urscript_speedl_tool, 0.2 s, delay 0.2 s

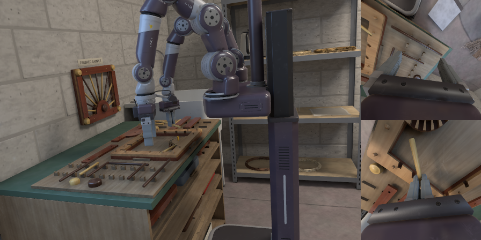R -81 351 1456, 1 100 1, -85 1 -53, 8. L -131 275 967, -1 100 0, 0 0 -100, 94. Base. Camera 435, -2 22 97, 99 10 0

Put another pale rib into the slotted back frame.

speedl(in_tool([-0.014, 0.174, 0.006, 0.04, 0.03, -0.66]), a=5) # right
rq_move(254) # right
speedl(in_tool([0.000, 0.000, 0.000, 0.00, 0.00, 0.00]), a=5) # left
rq_move(0) # left
set_base([0.000, 0.000, 0.00])
